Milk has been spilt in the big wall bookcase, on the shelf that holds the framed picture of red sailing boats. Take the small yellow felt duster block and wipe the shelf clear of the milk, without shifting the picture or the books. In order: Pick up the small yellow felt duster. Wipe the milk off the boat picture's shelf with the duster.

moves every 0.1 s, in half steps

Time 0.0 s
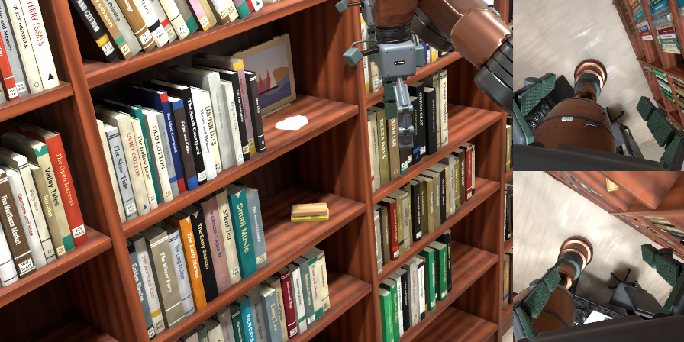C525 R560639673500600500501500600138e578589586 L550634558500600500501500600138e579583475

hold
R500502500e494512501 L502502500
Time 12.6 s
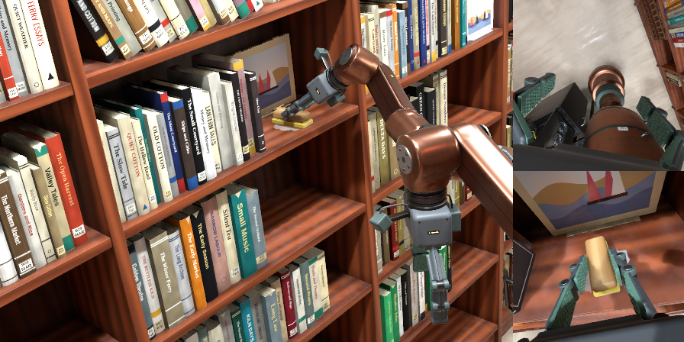C525 R505667694440558555567500574040e569656576 L549684497500600500501500600138e594651428

R519512525
R519512525
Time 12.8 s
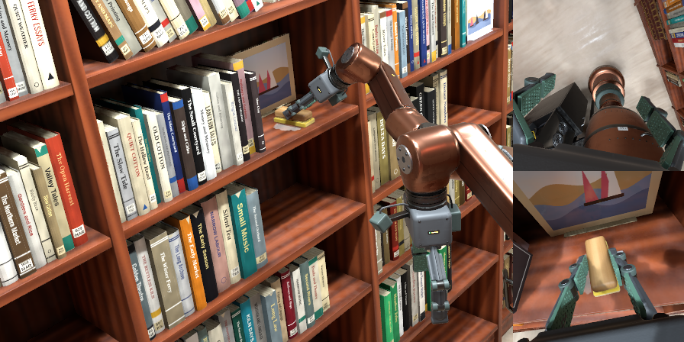C525 R506667696440558555567500574040e569656577 L549684497500600500501500600138e594651428

R519510525
R521510525
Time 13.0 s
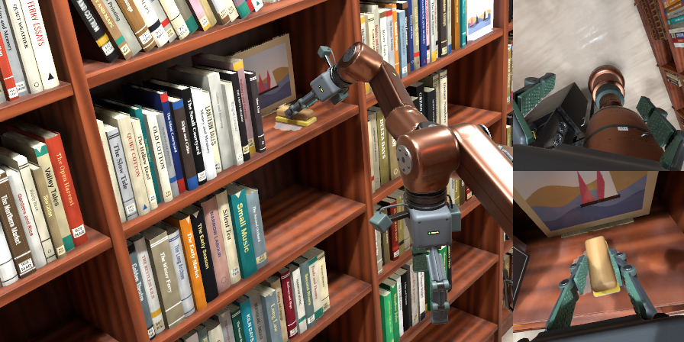C525 R507667697440558555567500574040e569655578 L549684497500600500501500600138e594651428

R521510525
R520510523
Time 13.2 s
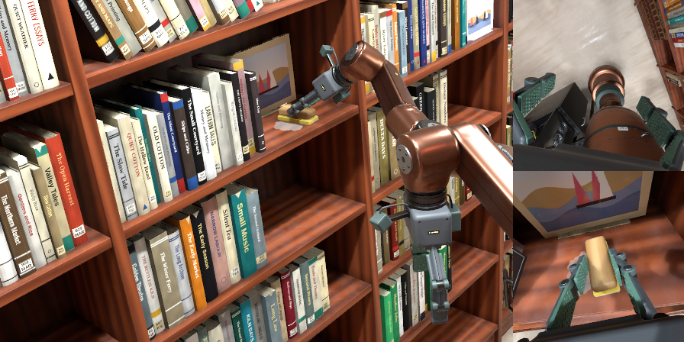C525 R509667699440558555567500574040e569655579 L549683497500600500501500600138e594651428

R518510523
R519510525
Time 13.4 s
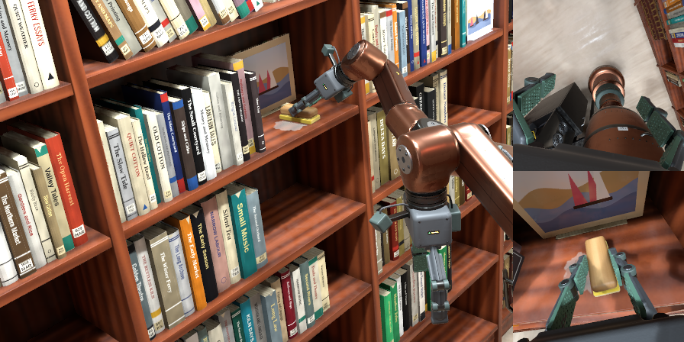C525 R510667700440558555567500574040e569654580 L549684497500600500501500600138e594651428

R519508525
R519508525e500488514
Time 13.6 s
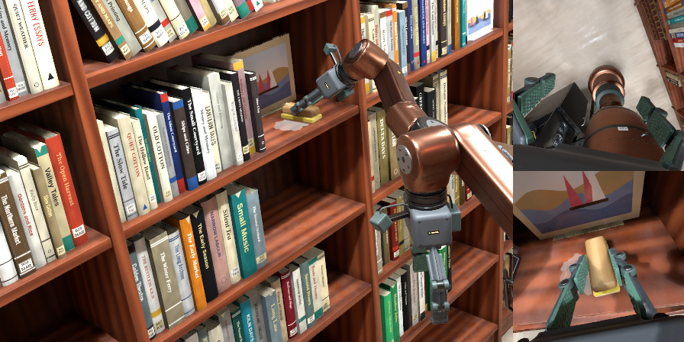C525 R511667702440558555567500574040e568654581 L549684497500600500501500600138e594651428

R518508523
hold
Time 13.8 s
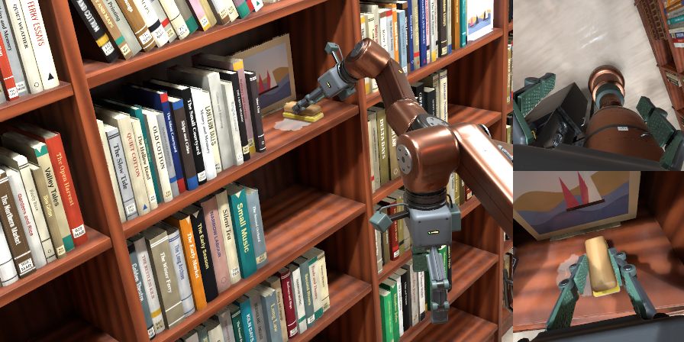C525 R513667703440558555567500574040e569653582 L549684497500600500501500600138e594652428

hold
R505508507
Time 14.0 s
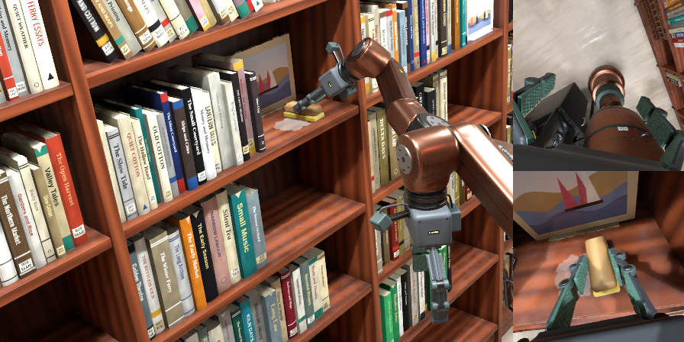C525 R513667704440558555567500574040e569652583 L549683497500600500501500600138e594652428

hold
hold
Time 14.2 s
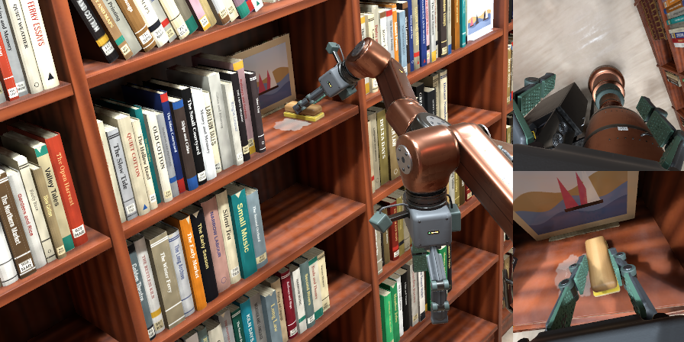C525 R513667704440558555567500574040e569652583 L549684497500600500501500600138e594652428

R509482503
R515460493
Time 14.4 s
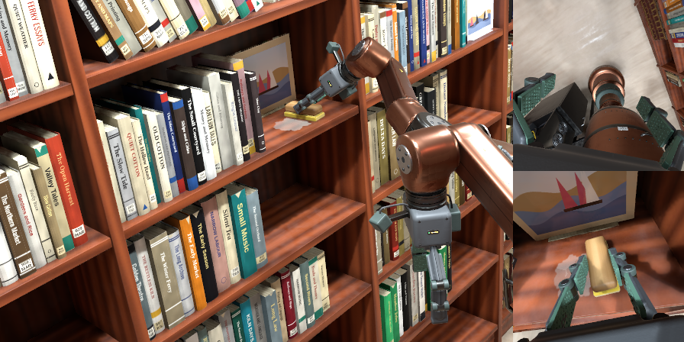C525 R514666704440558555568500574040e569652583 L549684497500600500501500600138e594652428

R526442473497502496500
R540440448495502497500
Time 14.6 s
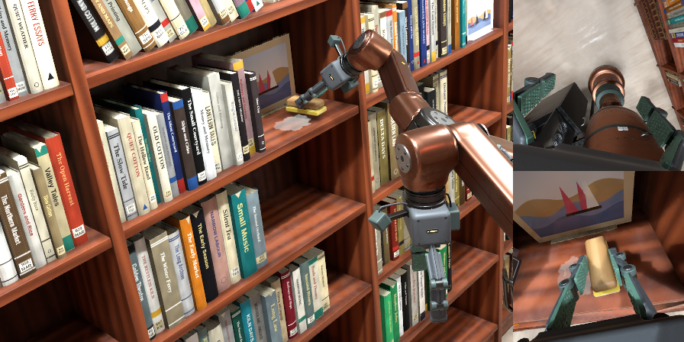C525 R516662702441559555568500573040e570650582 L549683498500600500501500600138e594652428

R555456419495504495500
R569472398493504493500
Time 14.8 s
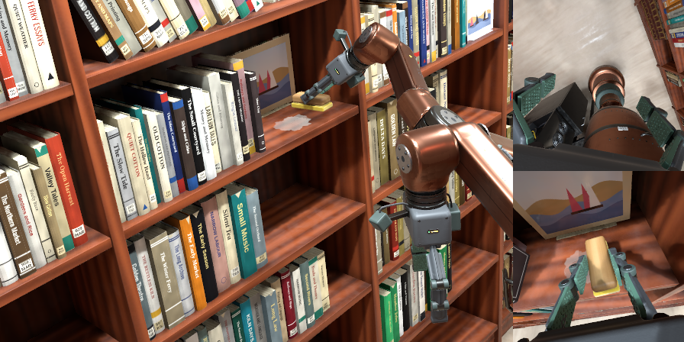C525 R520658695442560555568500573040e573648578 L549683497500600500501500600138e594652428

R577486385492504491500e558498406
R581494382490504490500e564502405
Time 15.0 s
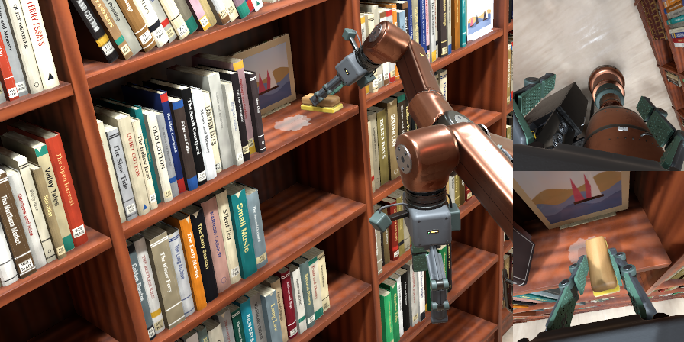C525 R526657686444563554569500572040e578648570 L549683497500600500501500600138e594652428

R575512387490502488500e560508414
R565536399487496486500e550516426
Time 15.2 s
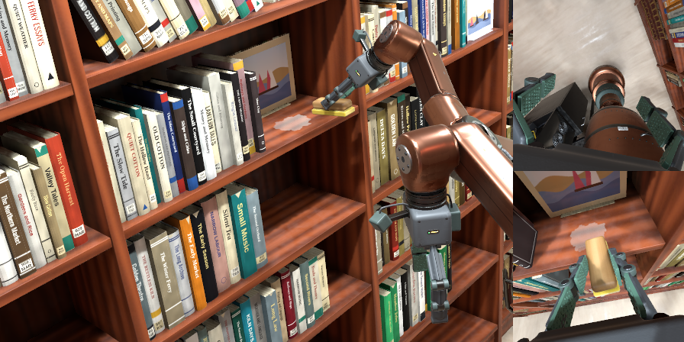C525 R532657677446566553570500572040e583649562 L549683497500600500501500600138e594652428

R547574423487490486500e533522445
R529606446487482484500e514526465
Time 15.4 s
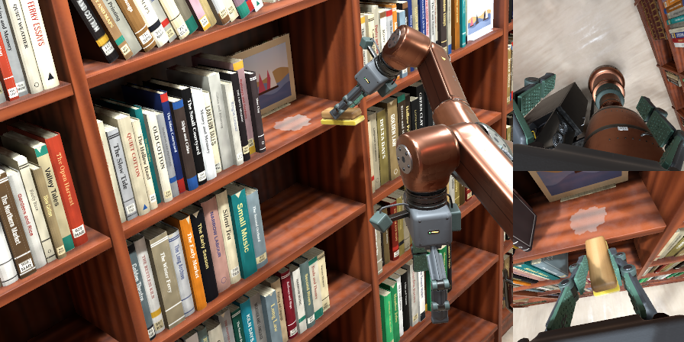C525 R536663670447569549567500574040e586650557 L549683497500600500501500600138e594651428

R512630467489478484500e497528484
R503642481489474486500e483528497
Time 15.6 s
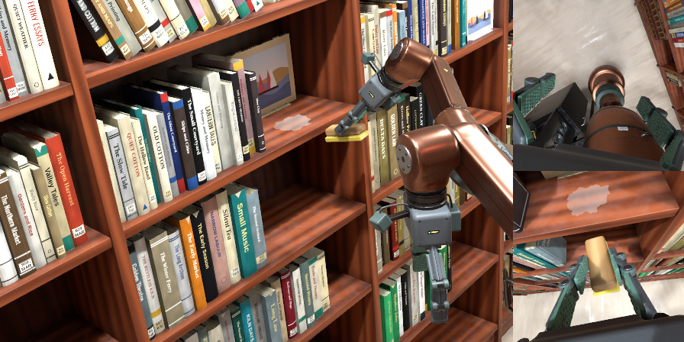C525 R537674668447573543562499578040e587653555 L549683497500600500501500600138e594652428

R496646491492474487500e473530509
R492646499492474489500e463532519
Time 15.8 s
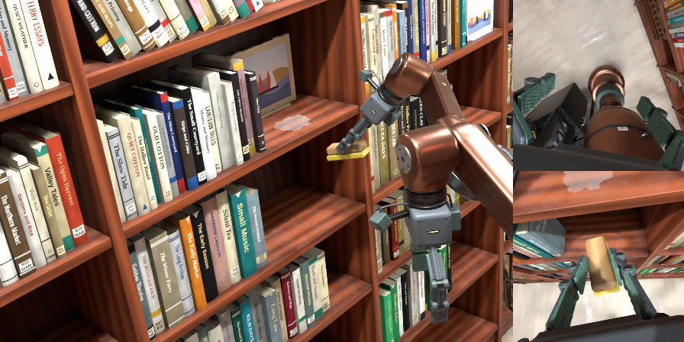C525 R536686667446576537556499583040e585655555 L549683497500600500501500600138e594651428

R484642513495474493500e451536533
R476638527495474497500e439540547
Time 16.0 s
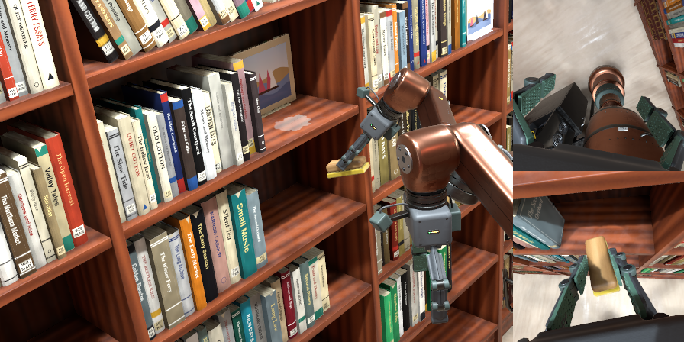C525 R535697668446578532550499587040e581658557 L549683497500600500501500600138e595651428

R467632544498474502500e428544566
R458622560501476508500
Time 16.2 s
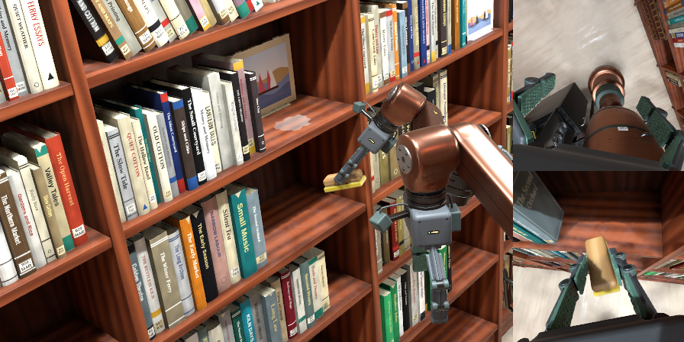C525 R532708671443578527543500590040e576661562 L549684497500600500501500600138e595652428

R451608578504480513500
R443596589507482519500
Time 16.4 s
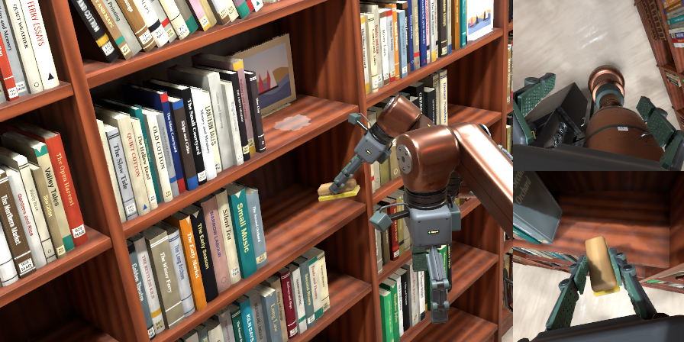C525 R528717677439575524538501593040e569666570 L549683497500600500501500600138e595651428

R438586598508484523500
R435582603509484525500
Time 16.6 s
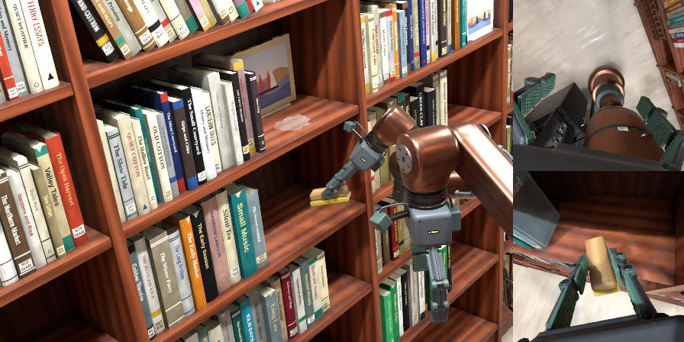C525 R522724685433571523533501594040e563671579 L549683497500600500501500600138e595651428

R435578603509484525500
R437576601509486525500
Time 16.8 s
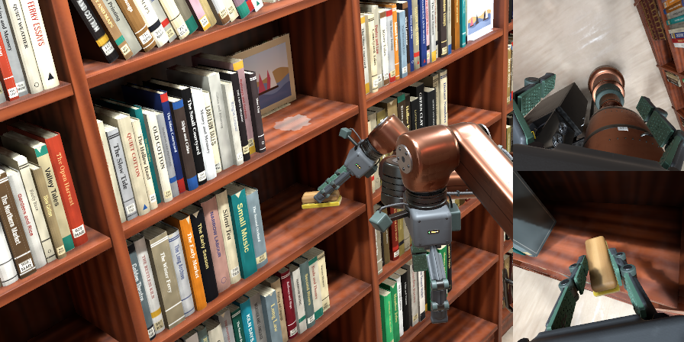C525 R517731694428566521529501596040e558677589 L549683497500600500501500600138e595651428

R447576581508488521500
R460576558507492515500
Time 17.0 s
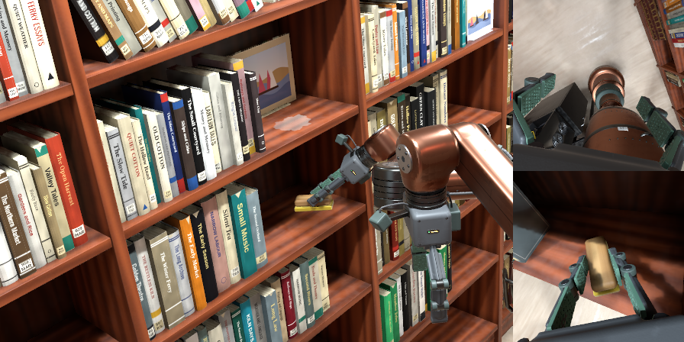C525 R513737701424561519525501597040e554683598 L549683497500600500501500600138e595651428

R475566531
R486552515
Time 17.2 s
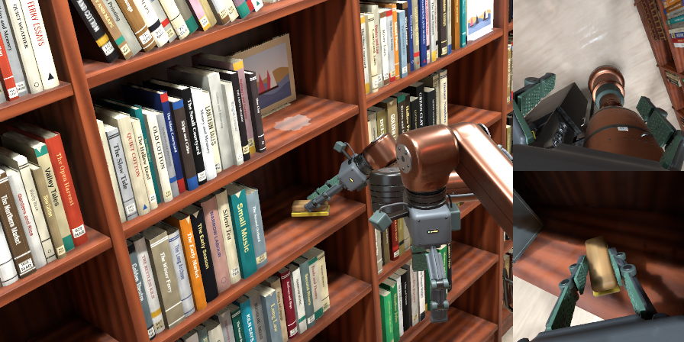C525 R511743703422559519524500597040e553688603 L549683497500600500501500600138e595651428

R494532503
hold
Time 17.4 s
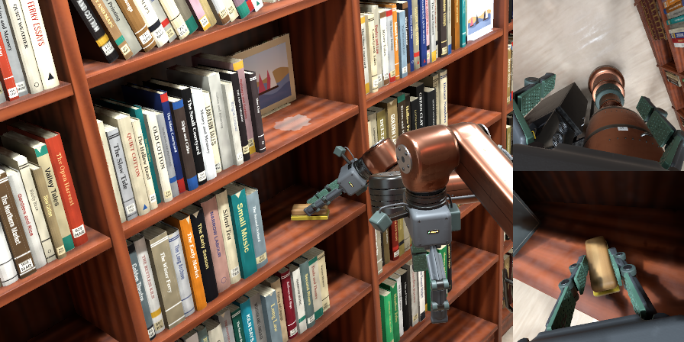C525 R510745703422559520524500597040e553691603 L549683497500600500501500600138e595651428

hold
R500502500
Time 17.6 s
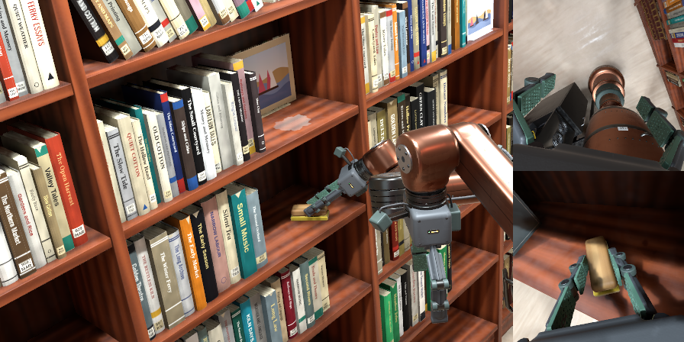C525 R510746703422559520524500597040e553691603 L549683497500600500501500600138e594651428

hold
hold
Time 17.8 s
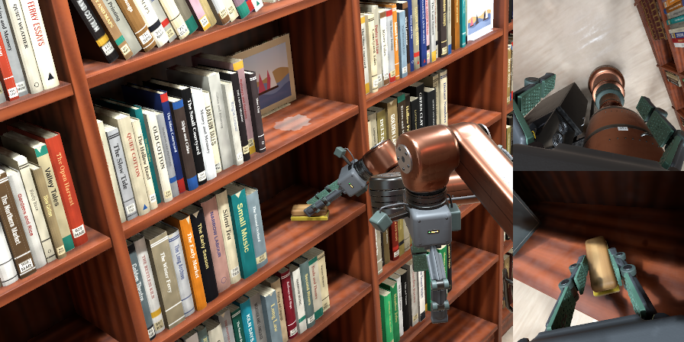C525 R510746703421559520524500597040e553691603 L549683497500600500501500600138e594651428

R500502500500500500520
hold
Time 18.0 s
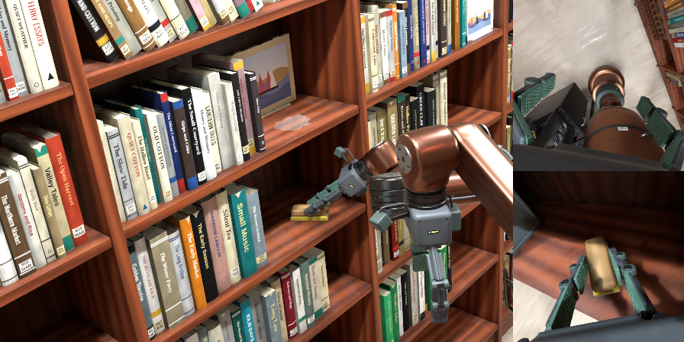C525 R510746703421559520524500597043e553691603 L549683497500600500501500600138e594651428

hold
hold
